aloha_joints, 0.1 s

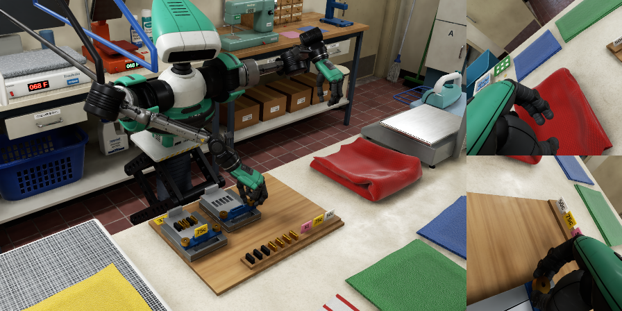R joints 137 42 -135 108 101 -31 20, 539 -105 62, -1 1 -100, 78 62 0, 16, tips 15 31 124, 24 60 125, 7 64 126, -10 41 57, -22 42 51. L joints 107 73 -62 113 82 -93 37, 481 304 264, 1 0 -100, -100 0 -1, 24, tips 15 -28 124, 24 -66 125, 7 -66 125, -10 -40 66, -22 -39 60. Torso joints 215. Base. Camera 1346 -925 870, -64 59 -49, 67 74 2
[1.875, 1.281, -1.087, 1.970, 1.437, -1.618, 0.650, 0.25, 0.015, -0.028, 0.124, 0.024, -0.066, 0.125, 0.007, -0.066, 0.125, -0.010, -0.040, 0.066, -0.022, -0.039, 0.060, 2.393, 0.733, -2.358, 1.878, 1.767, -0.537, 0.341, 0.16, 0.015, 0.031, 0.124, 0.024, 0.060, 0.125, 0.007, 0.064, 0.126, -0.010, 0.041, 0.057, -0.022, 0.042, 0.051, 0.215, 0.000, 0.000, 0.000]

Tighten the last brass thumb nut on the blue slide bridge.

[1.877, 1.277, -1.086, 1.969, 1.435, -1.621, 0.653, 0.25, 0.015, -0.027, 0.124, 0.024, -0.067, 0.125, 0.007, -0.066, 0.125, -0.010, -0.040, 0.066, -0.021, -0.039, 0.060, 2.448, 0.670, -2.396, 1.952, 1.426, -0.622, 0.974, 0.01, 0.016, 0.047, 0.119, 0.022, 0.052, 0.123, 0.006, 0.055, 0.122, -0.010, 0.042, 0.056, -0.021, 0.041, 0.052, 0.214, 0.000, 0.000, 0.000]
